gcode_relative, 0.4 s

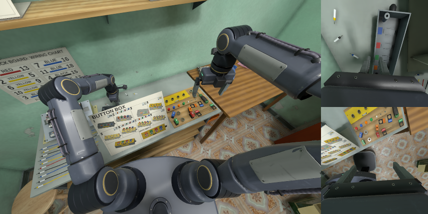R 375 -240 1176, 0 0 -100, 0 -100 0, 110. L 599 273 867, 0 0 -100, -100 -6 0, 25. Base. Head -4 55. Camera 45 -5 1559, 58 -4 -82, -8 -100 0

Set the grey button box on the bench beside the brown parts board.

T2 G91 G1 X-0.1 Y0.1 Z-13.8
